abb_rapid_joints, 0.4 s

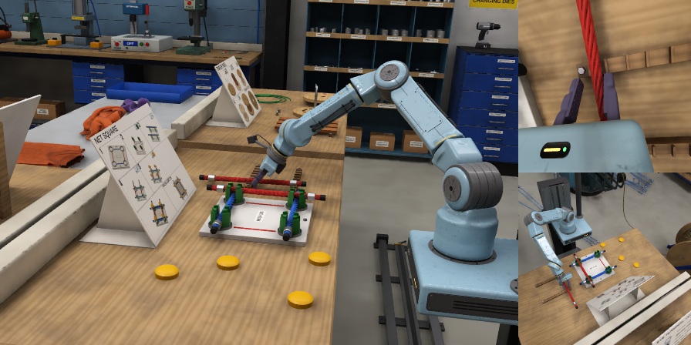R joints 62 57 49 95 121 -22 23, 642 -288 28, 58 1 -81, 1 -100 0, 32. Torso joints 522. Camera 388 1427 616, 14 -94 -31, -99 -16 4
MoveAbsJ [61.7,56.6,49.3,94.9,121.4,-21.7,23.2], vmax, fine, tool0;
g_MoveTo 32.4;
Set_torso [522.1];

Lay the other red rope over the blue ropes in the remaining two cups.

MoveAbsJ [61.5,56.5,49.1,95.0,121.3,-21.6,23.3], vmax, fine, tool0;
g_MoveTo 8.4;
